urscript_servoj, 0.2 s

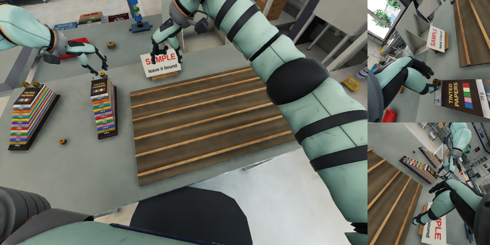R joints 98 11 -39 54 -124 103 107, 545 133 152, 0 0 -100, -16 99 0, 50, tips 13 -3 104, 12 82 105, 5 36 62. L joints 94 102 -86 104 -83 50 157, 529 386 107, 0 0 -100, -88 47 0, 22, tips 12 -22 105, 20 -57 105, 6 -57 105. Torso joints 176. Base. Head 9 49. Camera 178 14 424, 48 10 -87, 15 -99 -3
servoj([1.7055, 0.1910, -0.6818, 0.9410, -2.1724, 1.7919, 1.8702]) # right
rq_move(98) # right
set_thumb([0.013, -0.003, 0.104]) # right
set_index([0.012, 0.082, 0.105]) # right
set_middle([0.005, 0.036, 0.062]) # right
servoj([1.6363, 1.7795, -1.5007, 1.8162, -1.4524, 0.8768, 2.7325]) # left
rq_move(184) # left
set_thumb([0.012, -0.022, 0.105]) # left
set_index([0.020, -0.057, 0.105]) # left
set_middle([0.006, -0.057, 0.105]) # left
set_torso([0.176])
set_base([0.000, 0.000, 0.0000])
set_head([0.1509, 0.8494])

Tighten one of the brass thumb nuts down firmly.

servoj([1.7056, 0.1907, -0.6818, 0.9398, -2.1722, 1.7918, 1.8696]) # right
set_thumb([0.012, -0.003, 0.104]) # right
set_index([0.012, 0.081, 0.105]) # right
set_middle([0.005, 0.037, 0.062]) # right
servoj([1.6362, 1.7797, -1.5005, 1.8158, -1.4511, 0.8770, 2.7294]) # left
set_thumb([0.012, -0.021, 0.105]) # left
set_base([0.000, 0.000, -0.0001])
